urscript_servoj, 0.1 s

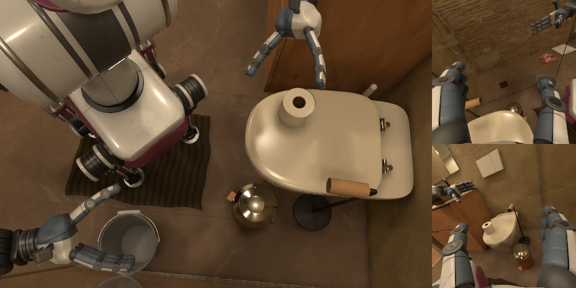R joints 105 92 56 135 33 -28 -55, 462 -188 840, 47 88 -7, 84 -47 -27, 126, tips 0 -75 145, 23 74 147, 0 74 147, -23 74 147. L joints 92 116 85 142 -3 -25 -40, 443 268 895, 56 -78 -29, -82 -47 -32, 126, tips 0 76 145, 23 -74 147, 0 -74 147, -23 -74 147. Torso joints 76. Camera 607 -61 1524, -21 18 -96, 64 77 0
servoj([1.8286, 1.6114, 0.9852, 2.3490, 0.5800, -0.4871, -0.9592]) # right
rq_move(0) # right
set_thumb([0.000, -0.075, 0.145]) # right
set_index([0.023, 0.074, 0.147]) # right
set_middle([0.000, 0.074, 0.147]) # right
set_ring([-0.023, 0.074, 0.147]) # right
servoj([1.6113, 2.0219, 1.4870, 2.4821, -0.0582, -0.4316, -0.7030]) # left
rq_move(0) # left
set_thumb([0.000, 0.076, 0.145]) # left
set_index([0.023, -0.074, 0.147]) # left
set_middle([0.000, -0.074, 0.147]) # left
set_ring([-0.023, -0.074, 0.147]) # left
set_torso([0.076])

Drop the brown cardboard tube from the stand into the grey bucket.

servoj([1.7456, 1.5957, 1.0379, 2.3709, 0.6269, -0.4918, -0.9649]) # right
servoj([1.6119, 2.0276, 1.4918, 2.4853, -0.0582, -0.4341, -0.7012]) # left
set_torso([0.075])
